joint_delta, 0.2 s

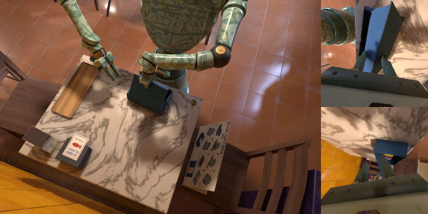R joints 47 86 -80 123 113 -13 -80, 388 -268 886, 46 64 -61, -88 25 -40, 37. L joints 92 -4 -100 81 120 -97 8, 407 -86 912, -7 1 -100, 95 -29 -7, 43. Torso joints 327. Base. Camera 943 -20 1857, -40 1 -92, -16 98 8

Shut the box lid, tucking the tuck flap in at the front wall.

R504511509472406526547500 L499531468624353563590499 B500500500
